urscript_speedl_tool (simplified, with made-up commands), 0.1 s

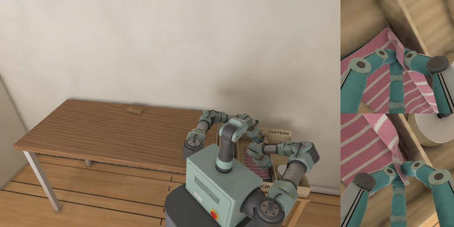R 587 1059 971, 52 82 25, 35 7 -93, 0, tips 0 -3 148, 10 8 148, -5 6 148. L 630 1060 1208, 57 82 2, 81 -56 -18, 0, tips 0 9 148, 6 -5 148, -4 -4 147. Base. Camera 1880, -1 55 83, 100 2 0

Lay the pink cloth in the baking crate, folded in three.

right: speedl(in_tool([-0.046, -0.027, 0.011, -0.08, 0.03, -0.06]), a=5)
right: rq_move(227)
right: set_thumb([0.000, 0.000, 0.000])
right: set_index([0.000, 0.000, 0.000])
right: set_middle([0.000, 0.000, 0.000])
left: speedl(in_tool([-0.001, -0.054, 0.001, -0.08, 0.01, 0.00]), a=5)
left: rq_move(228)
left: set_thumb([0.000, 0.000, 0.000])
left: set_index([0.000, 0.000, 0.000])
left: set_middle([0.000, 0.000, 0.000])
set_base([0.000, 0.000, 0.00])
